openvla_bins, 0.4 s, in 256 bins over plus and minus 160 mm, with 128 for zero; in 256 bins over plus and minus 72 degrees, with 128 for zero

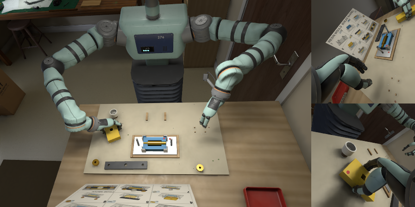R -206 126 879, 7 59 81, 92 -35 18, 49, tips 12 10 105, 20 72 105, 5 72 105. L 200 66 743, 6 58 81, 52 -71 47, 26, tips 12 -20 104, 20 -58 105, 6 -58 106. Base. Camera 1683, -7 -59 -81

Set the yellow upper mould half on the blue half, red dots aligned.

130 97 83 128 130 131 110 128 128 128 128 128 128 128 128 128 128 128 128 128 128 128 82 128 128 128 128 128 128 128 128 128 128 128 128
